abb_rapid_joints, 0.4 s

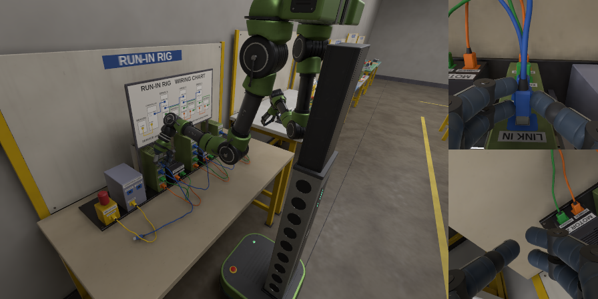R joints 42 -16 125 -20 -86 -100, 345 -447 244, 41 8 -91, 41 88 26, 6, tips 0 -12 146, 12 11 146, -12 11 147. L joints 2 7 94 -39 -91 -98, 532 303 198, 8 -1 -100, 7 100 0, 11, tips 0 14 145, 12 -14 146, -12 -13 146. Torso joints 817. Base. Camera -255 886 843, 50 -71 -50, -80 -60 5
T_ROB_R: MoveAbsJ [42.3,-15.8,125.0,-19.6,-85.6,-100.4], vmax, fine, tool0;
T_ROB_R: g_MoveTo 5.5;
T_ROB_R: Set_thumb [0.0,-11.8,145.6];
T_ROB_R: Set_index [11.5,10.7,146.3];
T_ROB_R: Set_middle [-11.5,10.9,146.5];
T_ROB_L: MoveAbsJ [1.9,7.2,93.9,-39.1,-91.3,-98.5], vmax, fine, tool0;
T_ROB_L: g_MoveTo 10.5;
T_ROB_L: Set_thumb [0.0,14.1,145.1];
T_ROB_L: Set_index [11.5,-13.7,146.1];
T_ROB_L: Set_middle [-11.5,-13.4,145.6];
Set_torso [817.4];
Set_base [0.0,0.0,0.0];

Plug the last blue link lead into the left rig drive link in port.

T_ROB_R: MoveAbsJ [42.2,-15.7,124.8,-19.7,-85.7,-100.3], vmax, fine, tool0;
T_ROB_R: g_MoveTo 5.8;
T_ROB_R: Set_thumb [0.0,-11.7,145.7];
T_ROB_R: Set_index [11.5,10.6,147.1];
T_ROB_R: Set_middle [-11.5,10.6,145.9];
T_ROB_L: MoveAbsJ [1.8,8.4,92.3,-39.2,-91.1,-98.2], vmax, fine, tool0;
T_ROB_L: g_MoveTo 0.0;
T_ROB_L: Set_thumb [0.0,1.1,139.6];
T_ROB_L: Set_index [11.5,-1.7,141.1];
T_ROB_L: Set_middle [-11.5,-3.9,141.6];
